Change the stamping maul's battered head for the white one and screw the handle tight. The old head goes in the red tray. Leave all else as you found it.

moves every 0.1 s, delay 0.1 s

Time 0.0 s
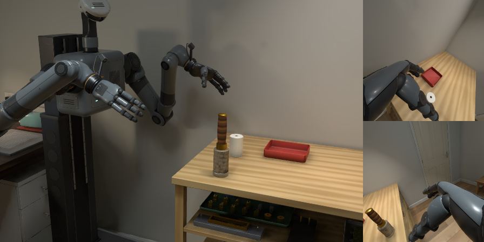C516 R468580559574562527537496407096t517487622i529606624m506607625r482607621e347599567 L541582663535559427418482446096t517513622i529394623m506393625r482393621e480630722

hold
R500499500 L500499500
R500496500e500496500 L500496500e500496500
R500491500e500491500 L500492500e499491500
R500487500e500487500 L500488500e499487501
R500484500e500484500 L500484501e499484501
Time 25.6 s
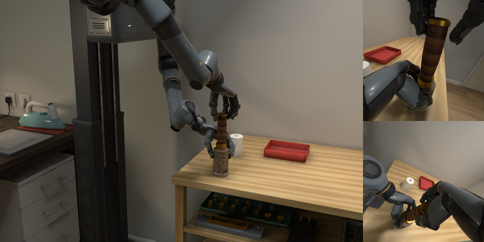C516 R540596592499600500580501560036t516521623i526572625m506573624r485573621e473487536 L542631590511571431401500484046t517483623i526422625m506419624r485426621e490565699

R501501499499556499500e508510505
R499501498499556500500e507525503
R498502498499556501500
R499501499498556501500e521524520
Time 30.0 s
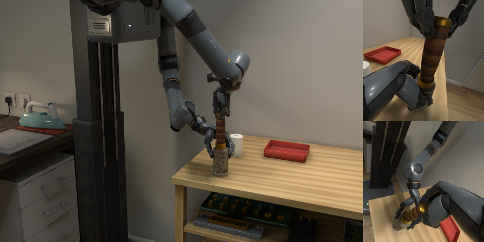C516 R540596591501600500471500596021t515529623i525566625m506565624r486559621e487492549 L542631590511571431401500484046t517484623i526423625m506420624r485426621e490566699

R501501501499448501500
R502500501499450501500e517516536
R501500501499459501500e510516525
R501500501500471501500
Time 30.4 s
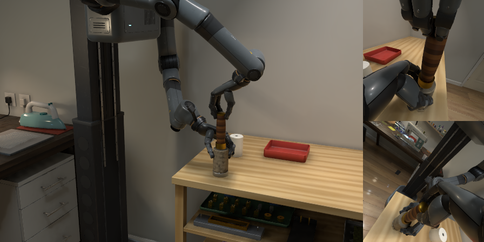C516 R541596591500600500411500546021t516529623i525566625m506565624r486559621e496499564 L542631590512571431401500484046t518484624i526422625m506420624r485426621e490565699

R500500500500485500500e504506508
R499500500500495500500
hold
hold
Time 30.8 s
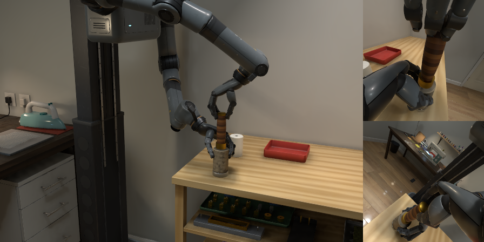C516 R541596591500600500402500520021t516528623i525566625m506565624r486559621e498502568 L542631590511571431401500484046t518484624i526422625m506420624r485427621e490565699

R501501501500506500500t504520494i499486496m500493498
R501501501500514500500t501507498i500495499m500498499 Lt504453482r500506499
R500501500500528500500t500499500i500501500m500501500r500501500
R498501500500540500500t500499500i500501500m500501500r500502500
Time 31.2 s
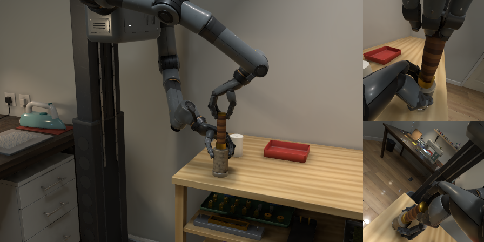C516 R541596592500600500404500529022t516528623i525567625m506565624r486559621e497503567 L542631590511571431401500484046t518484624i526422625m506420624r485427621e490565699

R498500500500549499500t501499500i500502500m500502500r500503500
R498500500500555499500t501499500i500503500m500503500r500503500
R498500501501557500500t502496500i501506500m500506500r499507500
R499499502501557500500t502496500r499510500e465489460
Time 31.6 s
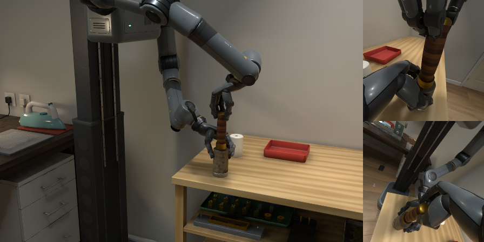C516 R541597591500600499445501584027t515524623i525569625m506567624r486562621e488502552 L542631590511571431401500484046t518484623i526422625m506420624r485426621e490565699

R500499502501557499500t502496500i500503500
R500499502501558499500t500499500
R500499502501558499500i500499499r500502500
R501499501501557499500
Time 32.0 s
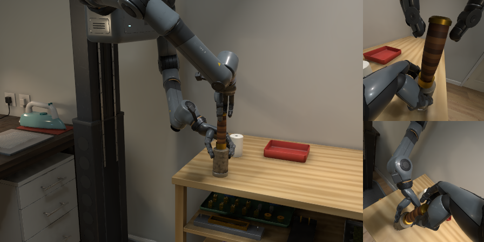C516 R540597592499600499527501596036t517520623i526573625m506572624r485572621e474497537 L542631590511571431401500484046t518484623i526422625m506420624r485426621e490566699

R502499502501557499500
R502498502500558500500e522462518
R503498501500558499500
R501500498499557499500e511505508
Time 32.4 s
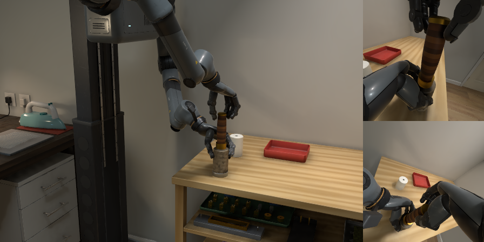C516 R540596593499600501590500543036t517520623i526572624m506572624r485573621e476483538 L542631590511571431401500484046t518484623i526422625m506420624r485426621e490566699

R500501497499557500500e507524503
R498502495499557501500
R499501498498557501500e522524521
R501500500498557501500 Le501500501
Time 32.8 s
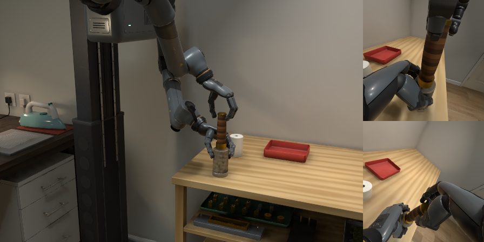C516 R541596592500600502591501459036t516520623i526572624m506572624r485573621e481489542 L542631590511571431401500484046t517484623i526422625m506420624r485426621e490565699

R501499501498557500500
R501499500499557500500
R499501498499557501500e512529524
R499500497499555501500
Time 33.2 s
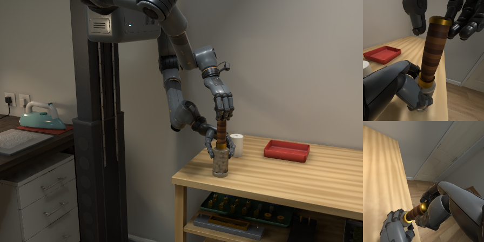C516 R541596592500600501529501404036t516520623i526572624m506572624r485573621e488501552 L542631590511571431401500484046t517484623i526422625m506420624r485426621e490565699

R500499499499543500500
R501499502500530500500e490542509
R500500501500518501500e484546505
R497501497499508501500
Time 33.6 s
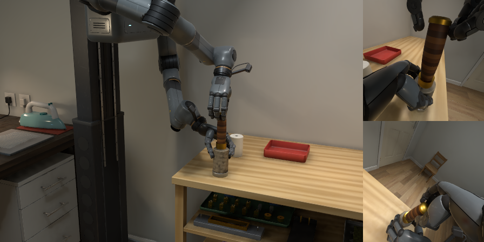C516 R541595592501600501465501406036t516520623i526572624m506572625r485573621e489514559 L542631590511571431401500484046t517484623i526422625m506420624r485426621e490565699

R499500498
hold
Rt500501500m500499500
R500500499500499500500t500505500i500496500m500495500r500496500
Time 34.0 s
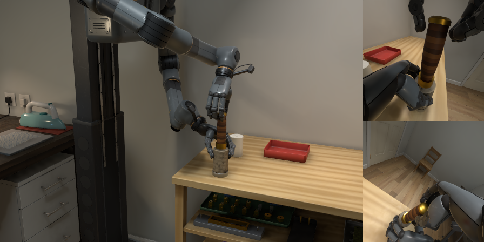C516 R541596591500600500458500409036t516520623i526572624m506572625r485573621e487520559 L542631590511571431401500484046t517484623i526422625m506420624r485426621e490565699

R498500497500498500500
R498500497500498500500t500505500m500495500r500496500
R499500498500498500500t500499500i500496500m500495500r500496500
R500500499500496500500m500495500r500496500
